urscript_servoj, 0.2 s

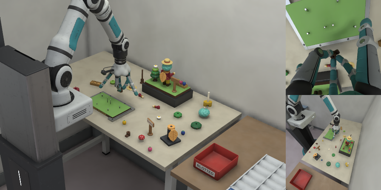R joints -13 35 111 0 34 -9, 540 109 78, 0 0 -100, 93 36 0, 14, tips 0 -14 146, 100 -33 140, 9 12 147, -9 12 147, -100 -33 140. Torso joints 710. Base. Camera -803 -1252 1176, 64 57 -51, 67 -74 2
servoj([-0.2225, 0.6046, 1.9459, -0.0024, 0.5874, -0.1487])
rq_move(233)
set_thumb([0.000, -0.014, 0.146])
set_index([0.100, -0.033, 0.140])
set_middle([0.009, 0.012, 0.147])
set_ring([-0.009, 0.012, 0.147])
set_little([-0.100, -0.033, 0.140])
set_torso([0.710])
set_base([0.000, 0.000, 0.0000])

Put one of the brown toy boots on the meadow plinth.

servoj([-0.2269, 0.5434, 2.0060, 0.0096, 0.5944, -0.4422])
rq_move(255)
set_thumb([0.000, -0.005, 0.141])
set_index([0.100, -0.032, 0.140])
set_middle([0.004, 0.005, 0.142])
set_ring([-0.004, 0.005, 0.142])
set_little([-0.100, -0.032, 0.140])
